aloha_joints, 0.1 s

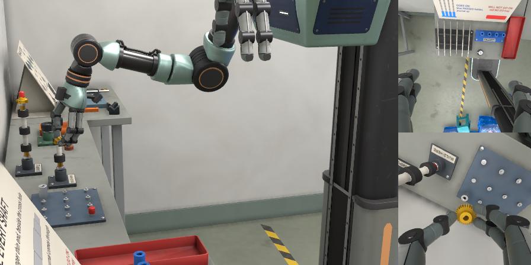R joints 8 24 98 19 -88 -116, 525 -383 1017, 31 -9 -95, -45 87 -23, 23, tips 0 -20 146, 12 20 147, -12 20 147. L joints 13 121 139 -59 77 -48, 313 326 1339, 0 0 -100, 0 -100 0, 126, tips 0 75 145, 12 -74 147, -12 -74 147. Torso joints 916. Base. Camera 574 1058 1436, -26 -92 -28, -96 27 0
[0.221, 2.111, 2.422, -1.035, 1.336, -0.846, 1.00, 0.000, 0.075, 0.145, 0.012, -0.074, 0.147, -0.012, -0.074, 0.147, 0.144, 0.420, 1.716, 0.325, -1.541, -2.024, 0.18, 0.000, -0.020, 0.146, 0.012, 0.020, 0.147, -0.012, 0.020, 0.147, 0.916, 0.000, 0.000, 0.000]

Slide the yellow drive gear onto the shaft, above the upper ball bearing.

[0.220, 2.116, 2.422, -1.034, 1.333, -0.847, 1.00, 0.000, 0.075, 0.145, 0.012, -0.074, 0.147, -0.012, -0.074, 0.147, 0.239, 0.534, 1.693, 0.449, -1.678, -1.818, 0.06, 0.000, -0.014, 0.143, 0.012, 0.015, 0.146, -0.012, 0.015, 0.145, 0.916, 0.000, 0.000, 0.000]
